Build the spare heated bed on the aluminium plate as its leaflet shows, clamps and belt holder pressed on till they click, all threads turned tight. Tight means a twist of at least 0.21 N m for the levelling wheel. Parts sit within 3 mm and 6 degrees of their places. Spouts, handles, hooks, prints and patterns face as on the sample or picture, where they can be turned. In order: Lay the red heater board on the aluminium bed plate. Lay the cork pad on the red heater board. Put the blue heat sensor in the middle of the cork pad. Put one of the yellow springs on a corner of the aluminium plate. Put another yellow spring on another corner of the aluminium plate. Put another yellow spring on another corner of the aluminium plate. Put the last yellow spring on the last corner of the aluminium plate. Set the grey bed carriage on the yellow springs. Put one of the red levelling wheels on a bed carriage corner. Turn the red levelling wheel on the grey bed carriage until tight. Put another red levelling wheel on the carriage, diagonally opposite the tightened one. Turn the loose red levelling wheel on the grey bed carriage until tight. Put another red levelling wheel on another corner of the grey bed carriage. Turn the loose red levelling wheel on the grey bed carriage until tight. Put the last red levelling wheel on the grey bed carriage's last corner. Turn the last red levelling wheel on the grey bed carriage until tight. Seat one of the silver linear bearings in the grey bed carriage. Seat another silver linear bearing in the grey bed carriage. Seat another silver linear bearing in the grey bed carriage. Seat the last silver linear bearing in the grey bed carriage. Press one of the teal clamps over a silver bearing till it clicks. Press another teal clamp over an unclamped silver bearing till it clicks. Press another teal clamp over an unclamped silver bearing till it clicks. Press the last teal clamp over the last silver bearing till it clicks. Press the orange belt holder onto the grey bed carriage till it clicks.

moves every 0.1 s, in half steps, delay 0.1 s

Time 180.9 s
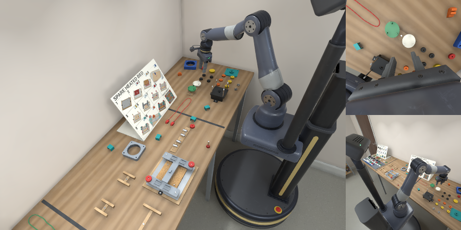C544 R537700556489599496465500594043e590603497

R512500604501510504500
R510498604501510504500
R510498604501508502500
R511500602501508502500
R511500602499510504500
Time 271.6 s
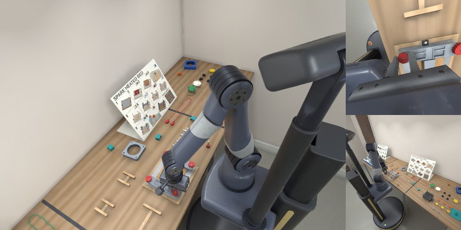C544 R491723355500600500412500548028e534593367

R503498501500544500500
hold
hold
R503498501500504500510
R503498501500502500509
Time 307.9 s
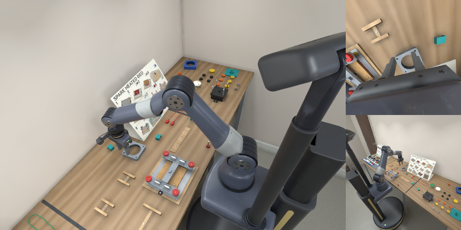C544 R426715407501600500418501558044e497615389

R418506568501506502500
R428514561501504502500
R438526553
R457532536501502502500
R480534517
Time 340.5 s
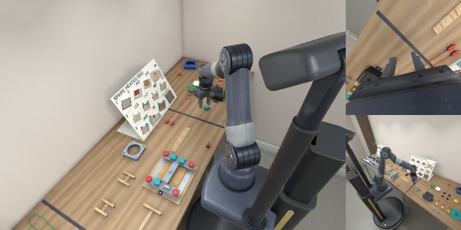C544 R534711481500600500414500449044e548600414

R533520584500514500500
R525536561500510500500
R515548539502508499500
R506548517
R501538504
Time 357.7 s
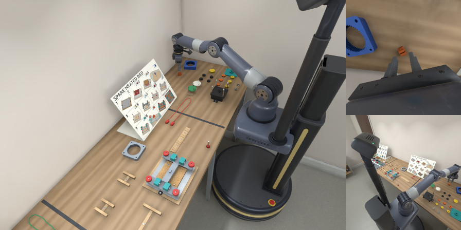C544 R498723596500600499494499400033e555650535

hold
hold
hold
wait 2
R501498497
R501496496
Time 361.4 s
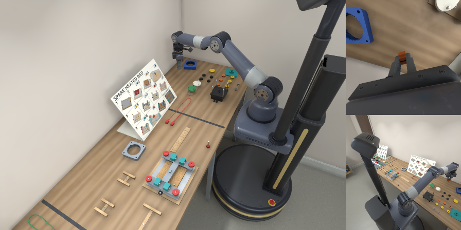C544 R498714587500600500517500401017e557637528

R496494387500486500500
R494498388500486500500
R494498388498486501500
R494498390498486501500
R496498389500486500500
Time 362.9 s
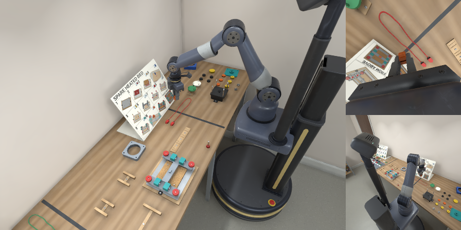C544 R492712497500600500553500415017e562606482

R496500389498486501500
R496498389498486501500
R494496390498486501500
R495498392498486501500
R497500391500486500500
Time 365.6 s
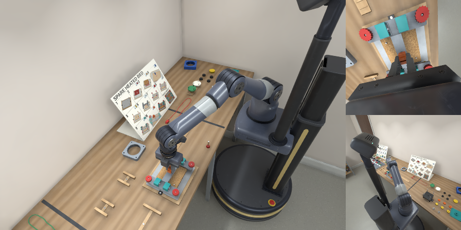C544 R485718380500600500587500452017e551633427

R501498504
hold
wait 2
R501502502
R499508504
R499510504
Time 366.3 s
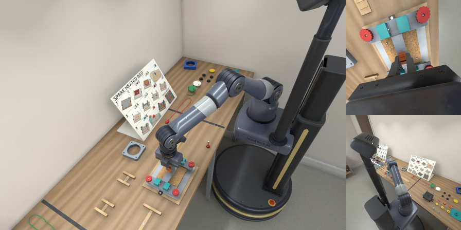C544 R485718380500600500587500452017e550633427

R501508502
R501506502
R501506502
hold
hold
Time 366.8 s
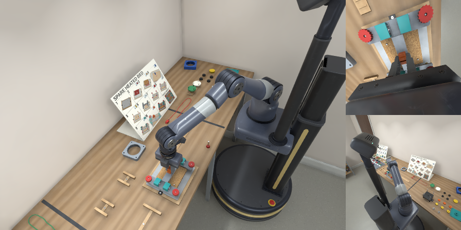C544 R484720381500600500587500452017e550633427

R503514501
R503524501
R503528501
R503532501
R503528501
R503524501
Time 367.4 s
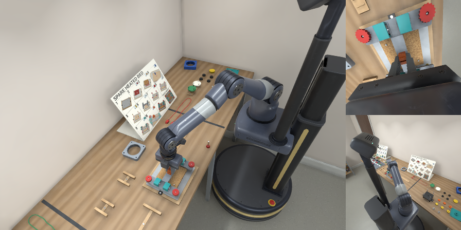C544 R484722380500600500587500452018e549635426

R503516501
R503508501
R503500501
R503496501
R503494501
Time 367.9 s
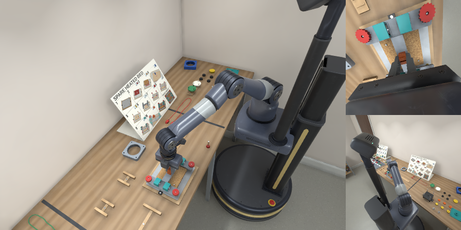C544 R484722380500600500587500452017e549634426

hold
hold
R503494501500500500510
hold
hold
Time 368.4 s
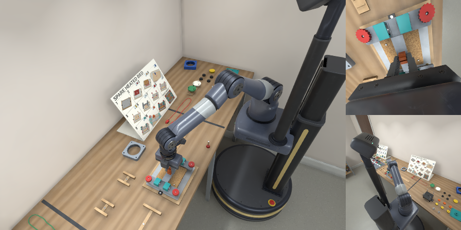C544 R484722380500600500587500452027e550634426

hold
R503492501
R503480501
R504458501
R506434500
R515418495500500500540
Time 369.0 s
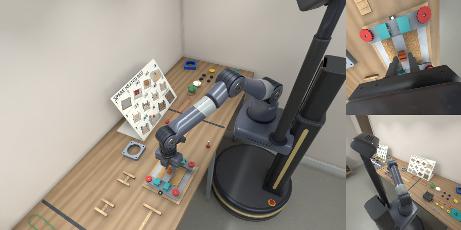C544 R485717380500600500587500452027e551632427

R527414487500500500540
R538416481500500500540
R542422481502500499540
R538436483502500499540
R526456489500500500536
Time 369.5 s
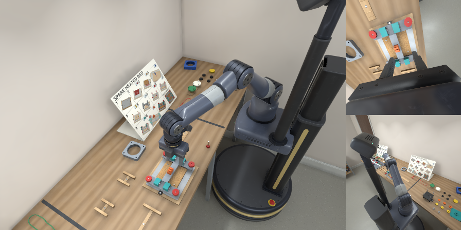C544 R492695376500600501587500451054e558623428

R515476495
hold
hold
hold
hold
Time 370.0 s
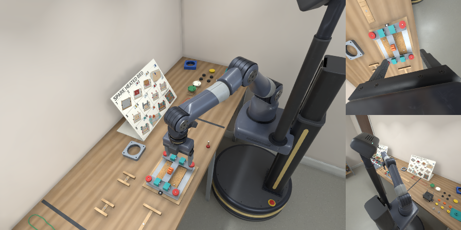C544 R495689374500600501587500451090e561621428

hold
hold
hold
hold
hold
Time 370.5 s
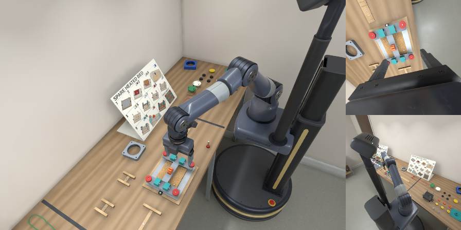C544 R495689375500600501587500451090e561621428

hold
hold
hold
hold
hold
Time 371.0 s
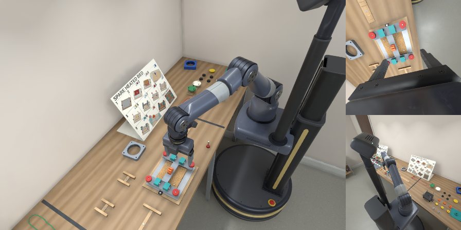C544 R495689375500600501587500451090e561621428

done
